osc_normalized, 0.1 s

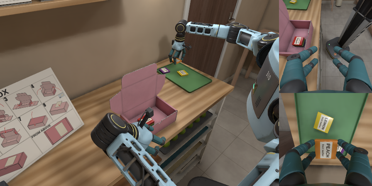R 490 -521 93, 1 -1 -100, 43 90 -1, 53, tips 19 -32 131, 19 37 131, -19 35 131, -19 -34 131. L 409 213 166, -33 -63 -70, -89 46 0, 40, tips 19 28 131, 19 -28 131, -19 -28 131, -19 28 131. Base. Camera 309 592 659, 30 -73 -61, -93 -38 1

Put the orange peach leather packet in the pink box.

[-0.055, 0.160, 0.009, 0.004, 0.003, -0.146, 0.32, 0.000, 0.000, 0.000, 0.000, 0.000, 0.000, 0.000, 0.000, 0.000, 0.000, 0.000, 0.000, 0.000, 0.000, 0.000, 0.000, 0.000, 0.000, 0.29, 0.000, 0.000, 0.000, 0.000, 0.000, 0.000, 0.000, 0.000, 0.000, 0.000, 0.000, 0.000, 0.000, 0.000, 0.000]
